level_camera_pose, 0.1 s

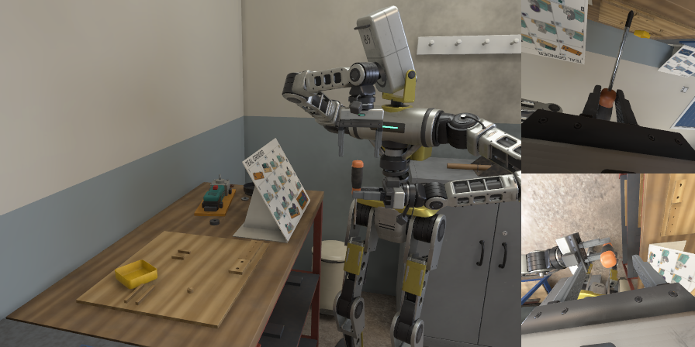R 266 253 1106, 0 100 1, -99 0 16, 84. L 266 369 1105, -99 0 16, -16 0 -99, 26. Base. Camera 584, 0 27 96, 100 1 0
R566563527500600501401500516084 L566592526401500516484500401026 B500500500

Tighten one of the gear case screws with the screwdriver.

L566592526401500516484500401000
